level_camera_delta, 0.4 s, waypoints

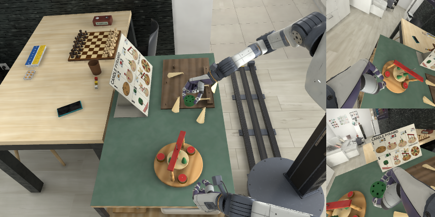R 49 883 790, -42 66 -62, -79 7 61, 30, tips 15 15 124, 15 75 125, 6 45 63, -10 43 56, -22 42 51. L 64 890 375, 0 57 82, 87 -41 28, 0, tips 15 -37 124, 16 -57 126, 6 -44 74, -10 -40 66, -22 -39 59. Base. Camera 1084, -7 77 64, 100 9 0

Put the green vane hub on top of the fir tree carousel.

R450476342504455505485t501515498i502485497m500500500r500499500l501499501 L500500500t500500500i500500500m500500500r500500500l500500500 B500500500
